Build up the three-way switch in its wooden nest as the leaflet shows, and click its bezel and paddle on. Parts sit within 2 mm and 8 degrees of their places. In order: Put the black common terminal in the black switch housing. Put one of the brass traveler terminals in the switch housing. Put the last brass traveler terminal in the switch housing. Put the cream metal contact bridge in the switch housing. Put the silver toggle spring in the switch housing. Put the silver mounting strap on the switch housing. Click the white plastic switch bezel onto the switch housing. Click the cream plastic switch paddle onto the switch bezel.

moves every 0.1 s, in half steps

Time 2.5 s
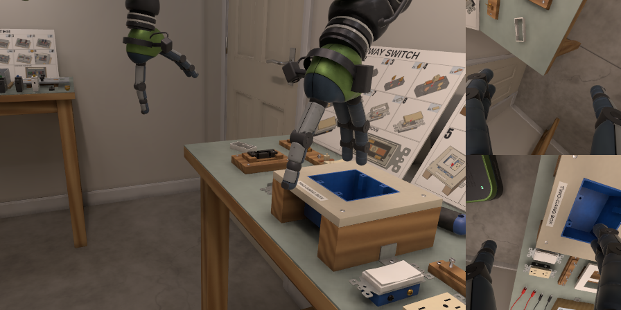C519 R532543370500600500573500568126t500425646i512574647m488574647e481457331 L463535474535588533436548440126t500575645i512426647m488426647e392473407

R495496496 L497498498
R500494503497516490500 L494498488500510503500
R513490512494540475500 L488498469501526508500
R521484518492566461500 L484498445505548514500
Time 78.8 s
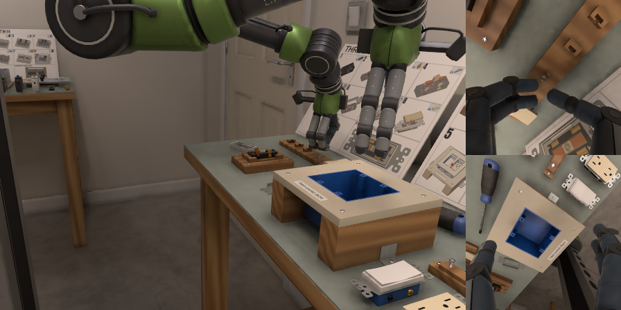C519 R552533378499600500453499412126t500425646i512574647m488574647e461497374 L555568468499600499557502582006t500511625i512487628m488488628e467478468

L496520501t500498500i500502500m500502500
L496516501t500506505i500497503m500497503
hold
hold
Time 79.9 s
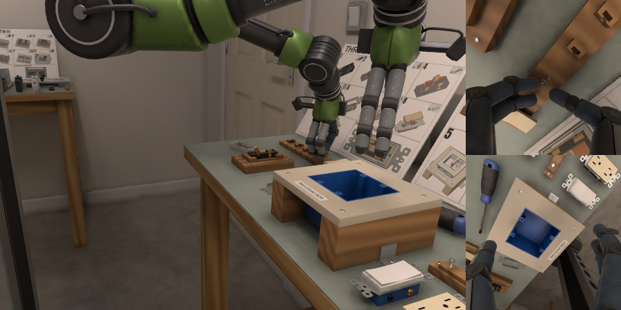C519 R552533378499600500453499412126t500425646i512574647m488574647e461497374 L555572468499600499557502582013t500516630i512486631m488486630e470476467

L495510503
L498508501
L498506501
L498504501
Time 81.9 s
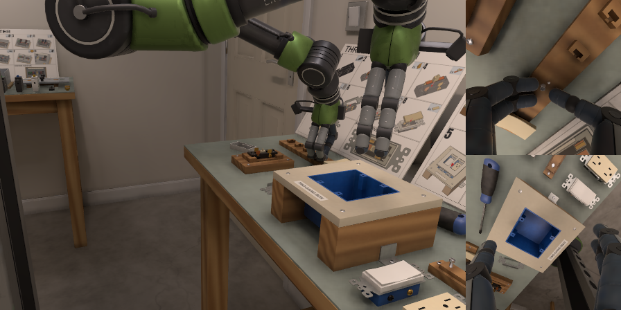C519 R552533378499600500453499412126t500425646i512574647m488574647e461497374 L555574468499600499557501582012t500515629i512486631m488486630e471474467

Lt500500501
hold
hold
L496500501t500501501
L496502501
hold
hold
Lt500501502
Lt500502502
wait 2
Lt500496501i500505500m500505500
hold
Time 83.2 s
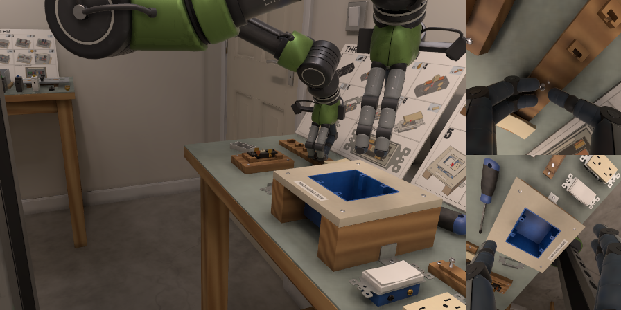C519 R552533378499600500453499412126t500425646i512574647m488574647e461497374 L555574468500600499557501582008t500513629i512488631m488488631e472474467

L496502501499500502500t500495500i500505500m500505500
L494502500t500495500i500505500m500505500
Lt500496500i500505500m500505500
Lt500501501i500501500m500502500
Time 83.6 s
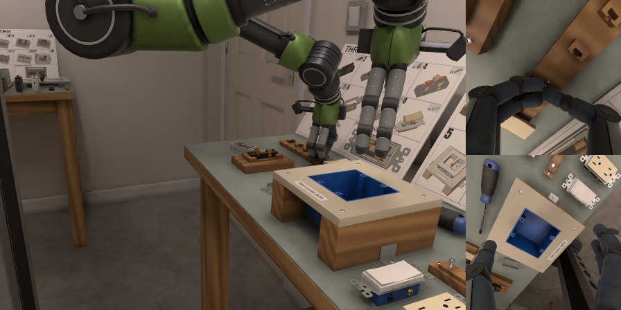C519 R552533378499600500453499412126t500425646i512574647m488574647e461497374 L555574468499600499557502582000t500508629i512492632m488493631e472473467

Lt500501500i500501499m500499500
Li500501498
Lt500499500i500502499m500500499
hold
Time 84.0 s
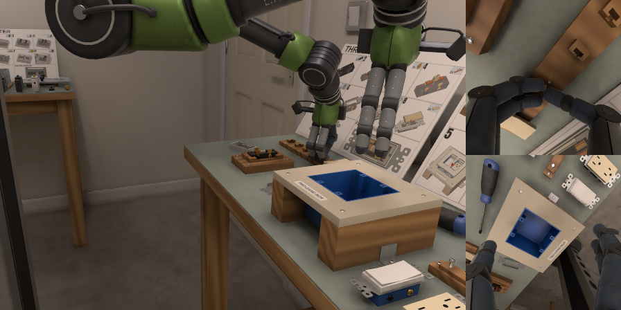C519 R552533378499600500453499412126t500425646i512574647m488574647e461497374 L555574468499600499557502582000t500509629i512492631m488493630e472473467

hold
L494498500
L494496500
L496494501
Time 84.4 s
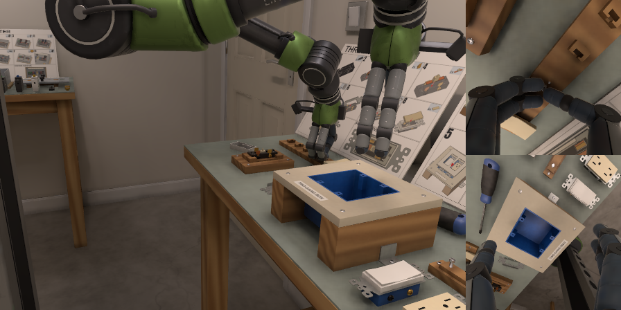C519 R552533378499600500453499412126t500425646i512574647m488574647e461497374 L555574468499600499557502582000t500509629i512492631m488493630e472474467

L496492501
L498490501
L495490503
L498492501
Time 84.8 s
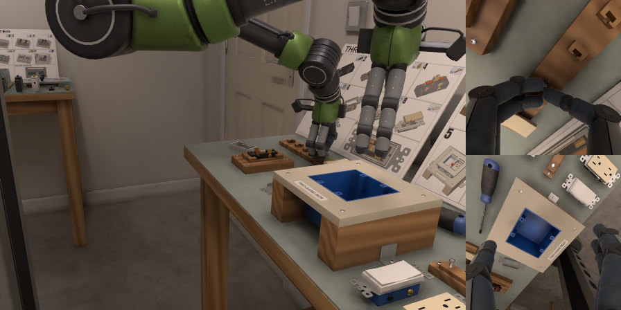C519 R552533378499600500453499412126t500425646i512574647m488574647e461497374 L555573468499600499557502582000t500509629i512492631m488493630e471475467

hold
hold
L498492501
L496486501
L490470499504502499500
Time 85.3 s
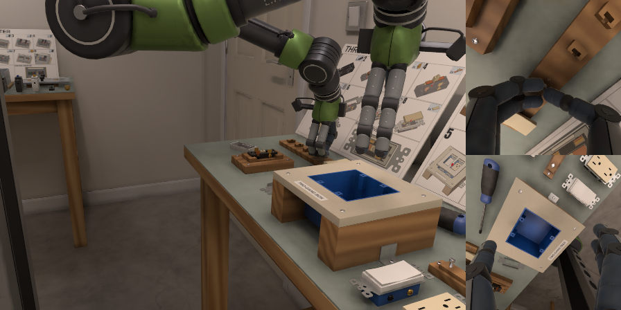C519 R552533378499600500453499412126t500425646i512574647m488574647e461497374 L555572468499600499557502582000t500509629i512492631m488493630e470475467

L480454497506502500500
L458446493508504502500
L432448485505506504500
L400460480501510504500
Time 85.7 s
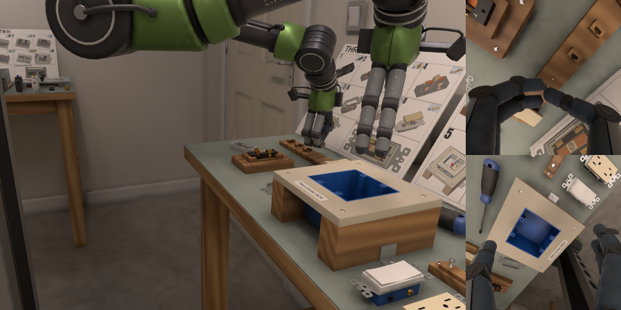C519 R552533378499600500453499412126t500425646i512574647m488574647e461497374 L552566467498600502558499582000t500509629i512492631m488493630e460483468

L375472478495516503500
L365484477491520502500
L367492477490522499500
L385500480488520497500
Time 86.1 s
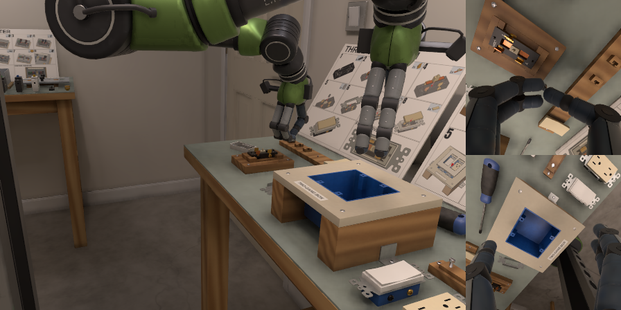C519 R552533378499600500453499412126t500425646i512574647m488574647e461497374 L532562463498600499565502576000t500509629i512492631m488493630e438493471

L409506485488518497500
L441512490490512497500
L468516495
L486518498496502499500
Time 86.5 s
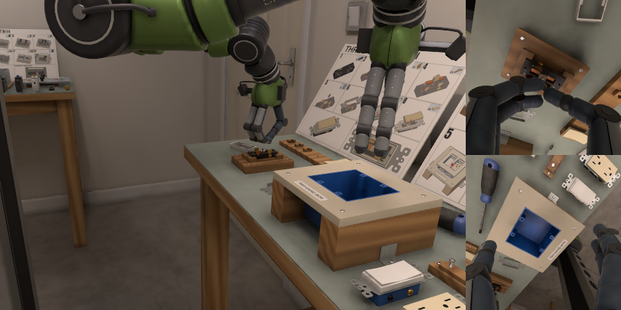C519 R552533378499600500453499412126t500425646i512574647m488574647e461497374 L520563461499600495571504570000t500509629i512492631m488493630e425496474

L494518500
hold
hold
L498502501
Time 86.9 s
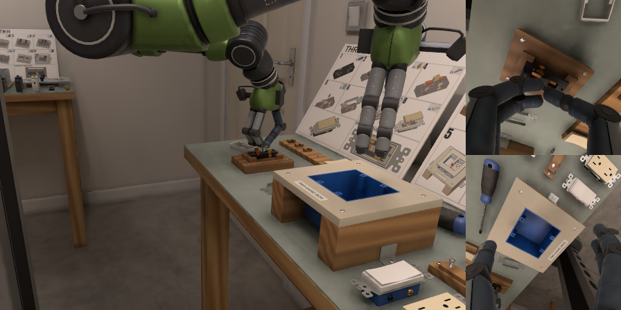C519 R552533378499600500453499412126t500425646i512574647m488574647e461497374 L520566461499600494571505570000t500509629i512492631m488493630e425496474

hold
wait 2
L498500499
L498502499
L498504499
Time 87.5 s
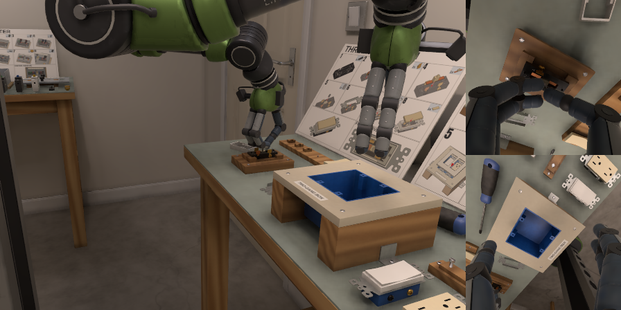C519 R552533378499600500453499412126t500425646i512574647m488574647e461497374 L520566461499600494571505570000t500509629i512492631m488493630e425496474

hold
hold
L498502501
L498504501
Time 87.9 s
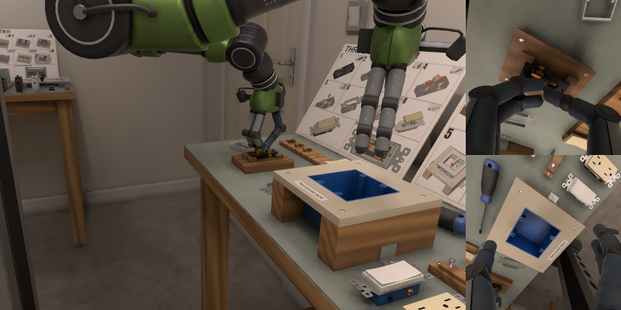C519 R552533378499600500453499412126t500425646i512574647m488574647e461497374 L520567461499600494571505570000t500509629i512492631m488493630e425496474

hold
hold
L498502499
hold
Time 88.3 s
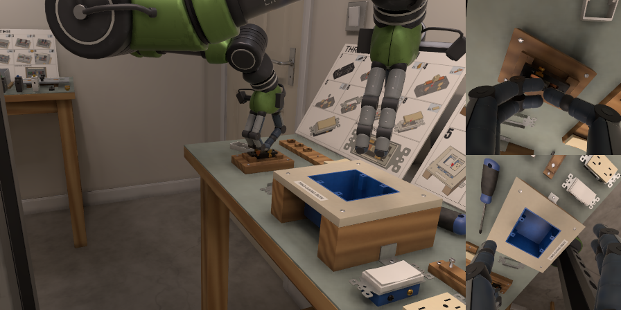C519 R552533378499600500453499412126t500425646i512574647m488574647e461497374 L520567461499600494571505570000t500509629i512492631m488493630e425496474

hold
hold
hold
hold
Li500501500
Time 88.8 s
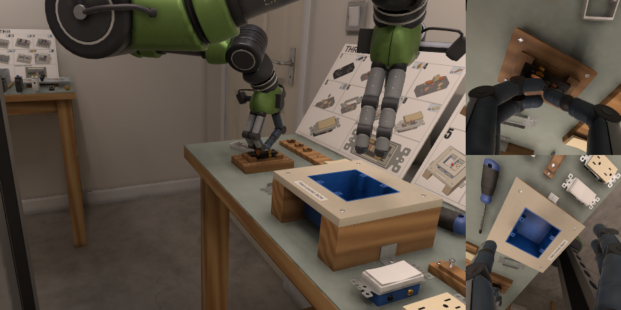C519 R552533378499600500453499412126t500425646i512574647m488574647e461497374 L520567461499600494571505570000t500509629i512492631m488493630e425496474

Lt500501500i500499500m500499500
Lt500502500i500498500m500498500
Lt500504500i500497500m500496500
Li500496500m500496500
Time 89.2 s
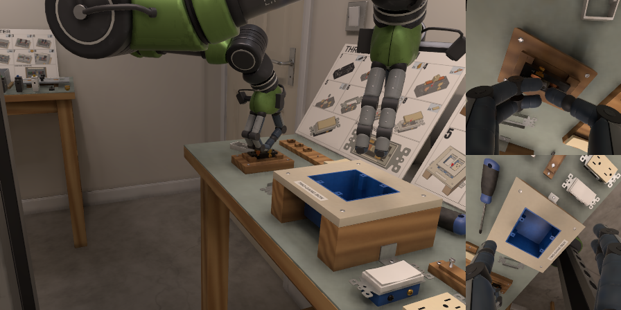C519 R552533378499600500453499412126t500425646i512574647m488574647e461497374 L520567461499600494571505570004t500512629i512490631m488491630e425496474

hold
Li500498499
Lt500501500
Lm500499501
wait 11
Rt500507500i500494500m500494500 L498490501
R497496503500498500500t500512500i500488500m500488500 L498480501
